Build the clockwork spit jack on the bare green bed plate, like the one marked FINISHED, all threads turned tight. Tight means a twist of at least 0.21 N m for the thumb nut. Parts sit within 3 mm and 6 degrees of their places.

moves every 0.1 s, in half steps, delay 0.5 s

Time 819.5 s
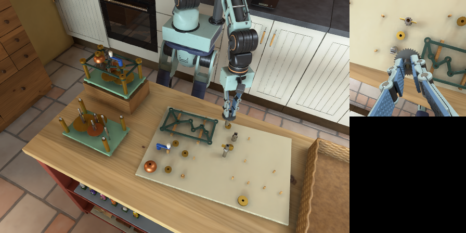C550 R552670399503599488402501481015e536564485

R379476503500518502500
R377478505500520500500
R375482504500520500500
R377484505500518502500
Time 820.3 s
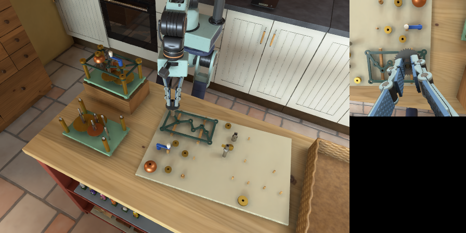C550 R495658401500599489401501512015e515558490

R375498504500520502500
R379500505500520502500
R383510503500518502500
R397520503498516502500
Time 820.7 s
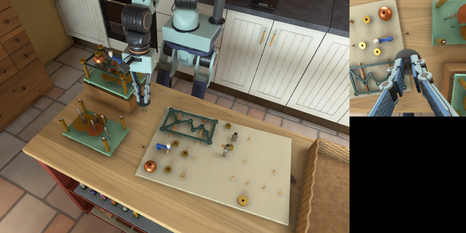C550 R467655402498599489404501526015e504561487

R436522501498510502500
R474516501
R498508500
R502502500500500500500
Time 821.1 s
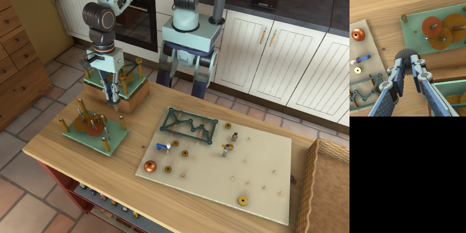C550 R440656403496599490408500540015e492570482

hold
hold
hold
hold
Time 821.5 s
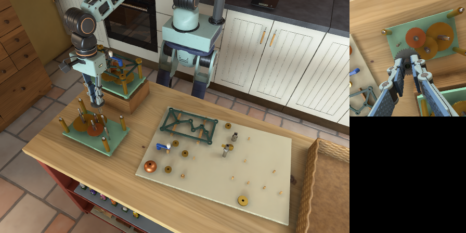C550 R431660404495599489410500544015e487574481

hold
R502498500
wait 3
R500504498500500502500
R498510498
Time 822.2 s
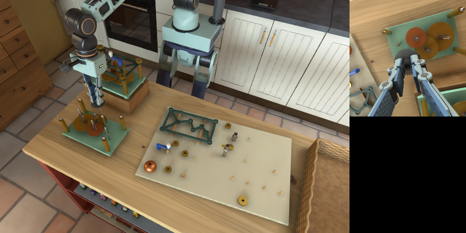C550 R432660404495599489410500544015e487574481

R498514498
R498514498500500502500
R500512500
R502510500
hold
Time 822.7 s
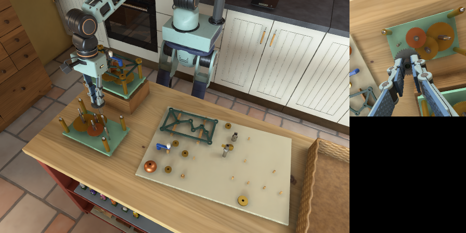C550 R432661403494599489410500544015e487574480

hold
hold
R500518500
R500540500
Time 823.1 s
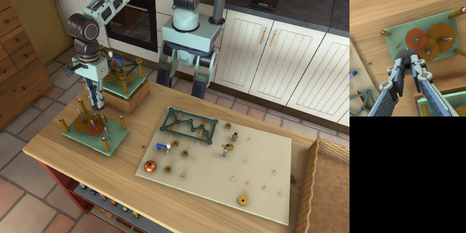C550 R432664403493599489410499544015e488575480

R500560500
R500566500
R498568500
R498570500e498528480
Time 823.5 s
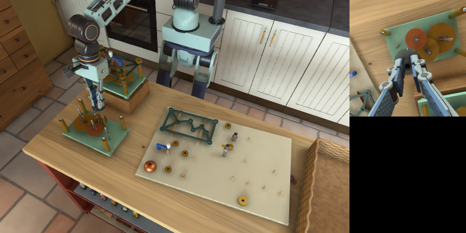C550 R432665403493599489410499544015e488575480

R500568500
R500562498
R500542498
R500522498
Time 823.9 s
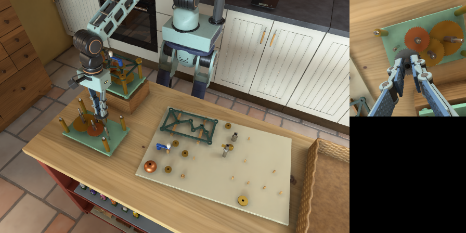C550 R432680403494599489410499544015e486579477

R500508498500500500500
hold
hold
R500504500500500500510
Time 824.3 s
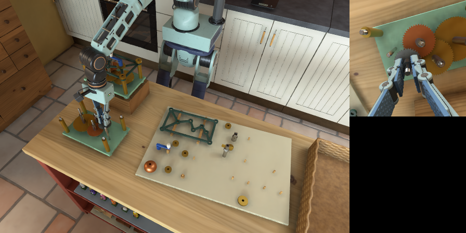C550 R432693403494599490410499544015e486584474

hold
R500502500
hold
R500486500
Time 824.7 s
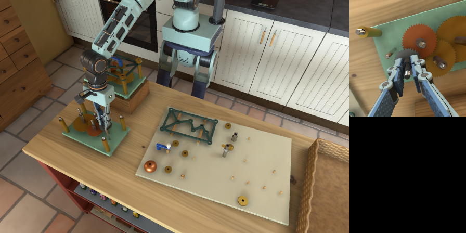C550 R432694403493599490410499544015e485586473

R500464500
R500434502
R502406502
R518408498502496500505
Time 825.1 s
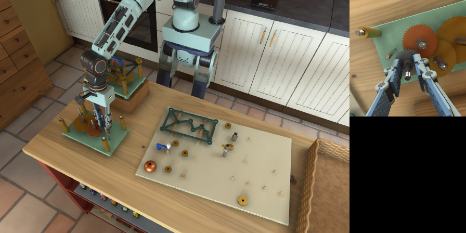C550 R432695403493599490410499544025e485586473

R545436491502486498500
R576464482502478498500
R599480479504470500500
R617488477504464500500
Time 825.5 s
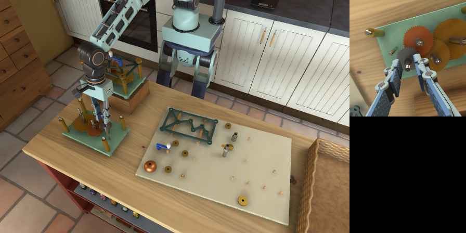C550 R431684403493599489410499544025e486582475

R621494475502464498500
R619500475502464498500
R617504475502464498500
R619506475502464498500
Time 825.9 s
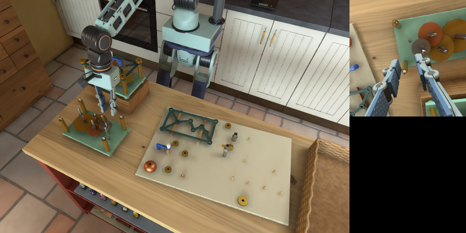C550 R443671401495599490406499533030e491574478

R619508477500464498500
R619510477500464498500
R615512476500464498500
R619516475500464498500e542516482
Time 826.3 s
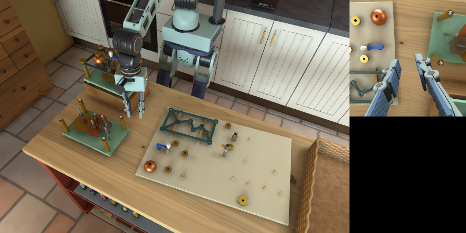C550 R470670395498600491400499505030e501570479

R619518475500464498500
R617518475500466498500
R617522475498464498500
R615526476498464498500
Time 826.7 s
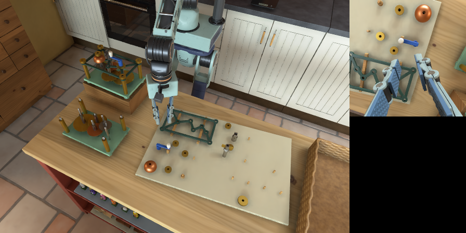C550 R499672389502600491403500474030e512571477

R613528476498466498500
R607536478496468498500
R601544479496470498500
R574542484498478498500
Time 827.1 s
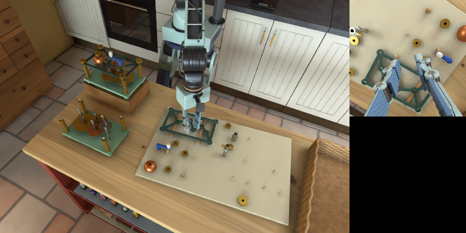C550 R526677383505600492414501449030e521577472

R539532492498488500500
R510516497498496500500
hold
hold
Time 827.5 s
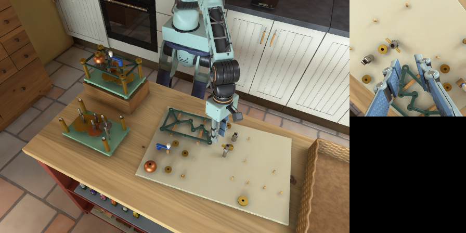C550 R547683379508599493428501431030e527584467

R498500500
hold
hold
R500514500
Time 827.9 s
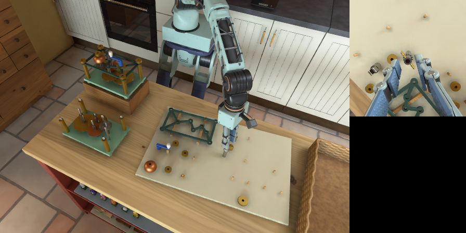C550 R555689377509599493434501425030e532591464

R502528502500500498500
R502538502
R500534500
R502520500
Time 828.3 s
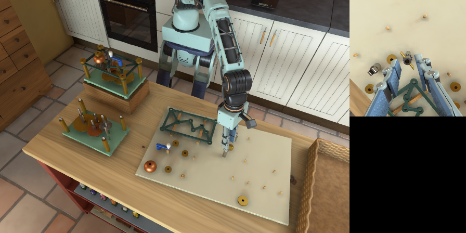C550 R555689377509599493434501425030e531591464

hold
R500500500
R500500500500500500470
hold
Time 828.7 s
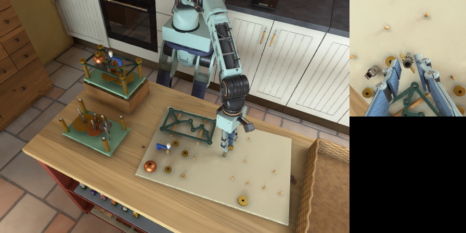C550 R555695377510599493434501425030e531593463

hold
hold
hold
hold
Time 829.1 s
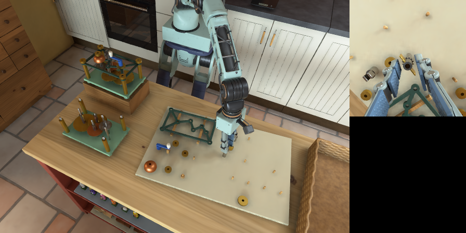C550 R555697377510599493434501425029e531594463

hold
hold
R500476500
R496452500
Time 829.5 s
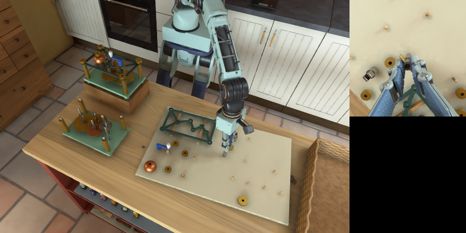C550 R555697377510599493434501425014e531594463

R477438504500502500500
R455438507
R422442510500502500500
R398450515500502500500
R386458516500504500500
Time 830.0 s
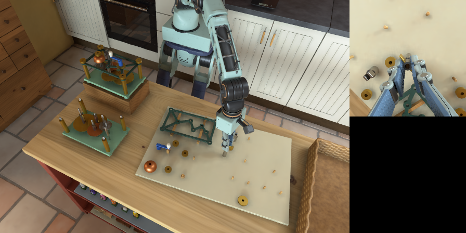C550 R555695377510599493434501425014e531593463

R386464516502504500500
R388468516
R381470517502504502500e456478517
R381472517e458484518
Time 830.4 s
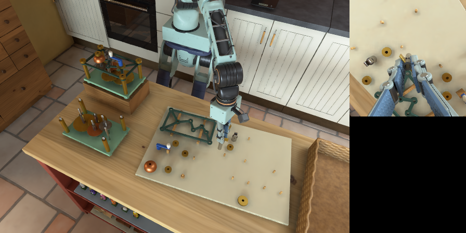C550 R542681379510599492432501426014e523581468

R381474517500504500500
R382478515500504500500
R382480515
R379482517500504502500
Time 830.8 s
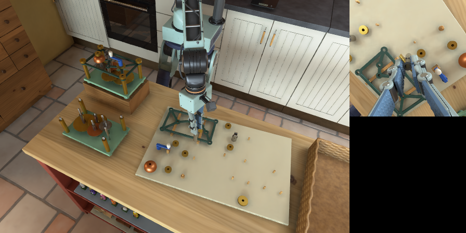C550 R520674382510599492431501428014e513577472

R381484517
R382486515500504502500
R379490517502504500500
R379494517502504500500
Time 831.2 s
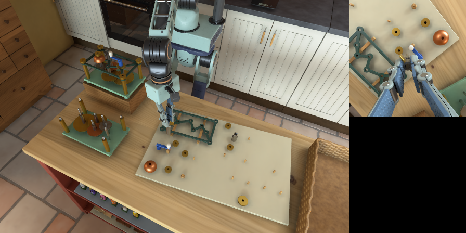C550 R491667386510599492429501430014e500574476

R382500515
R390512514498502502500
R410522512498504502500
R443522508
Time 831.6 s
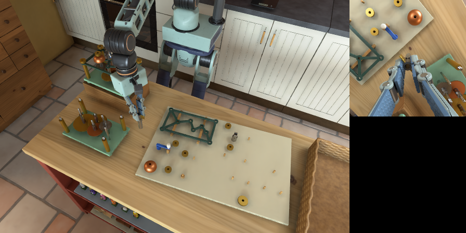C550 R467664390509599491427501432014e491576477

R478518502
hold
R500502500
hold
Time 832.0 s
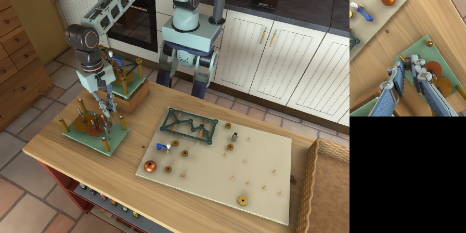C550 R439666394509599491425501433014e476589476

hold
R502504500
R502510498500502498500
R500512498
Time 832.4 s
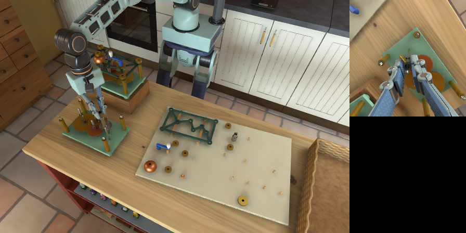C550 R434669395508599491425501434014e474591476

R498514500
R500514500
R502512500
hold
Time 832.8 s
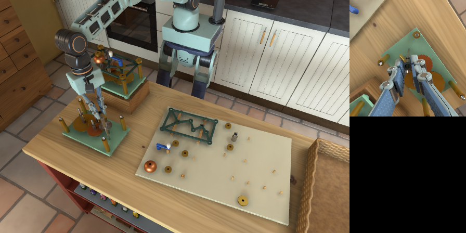C550 R434669395508599491425500434014e474591476

hold
hold
hold
R500518500
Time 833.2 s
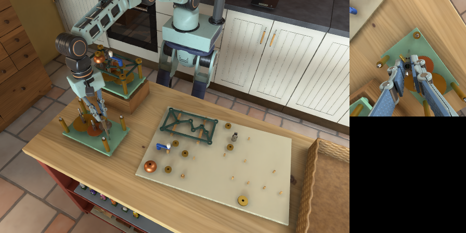C550 R434672394509599491424501435014e474593475

R500538500
R500558500
R498564500
R500566500
